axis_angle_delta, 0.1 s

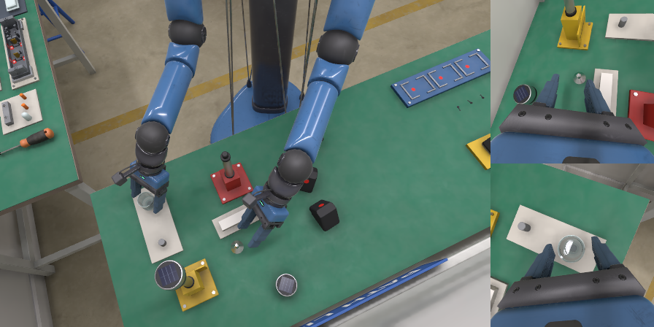R 575 -330 47, 43 -26 -86, -52 -86 1, 72. L 663 -39 86, 54 -45 -71, -81 -50 -29, 50. Base. Camera 837 2 920, -40 -7 -91, -6 100 -5

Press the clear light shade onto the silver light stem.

right position: 0.0 0.0 0.0
left position: 0.0 -0.4 -0.3; rotation: -0.60 0.47 0.65 17.7
base: 0.0 0.0 0.0
